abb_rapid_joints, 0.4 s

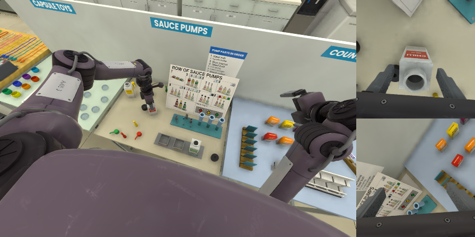R joints 6 -2 9 135 18 -102 23, 494 -289 1192, 64 0 -77, -58 -65 -49, 110. L joints 79 38 -118 58 -55 10 59, 551 352 886, 0 0 -100, -83 -55 0, 76. Torso joints 886. Base. Camera 120 22 1580, 47 15 -87, 31 -95 0
T_ROB_R: MoveAbsJ [6.2,-1.8,8.8,134.9,18.0,-101.5,23.3], vmax, fine, tool0;
T_ROB_R: g_MoveTo 110.0;
T_ROB_L: MoveAbsJ [78.8,38.1,-118.4,58.2,-54.8,9.7,59.0], vmax, fine, tool0;
T_ROB_L: g_MoveTo 76.0;
Set_torso [886.4];
Set_base [0.0,0.0,0.0];

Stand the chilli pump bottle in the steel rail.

T_ROB_L: MoveAbsJ [77.5,37.2,-118.4,56.5,-54.0,10.0,58.7], vmax, fine, tool0;
T_ROB_L: g_MoveTo 50.0;
Set_base [0.1,0.1,0.0];
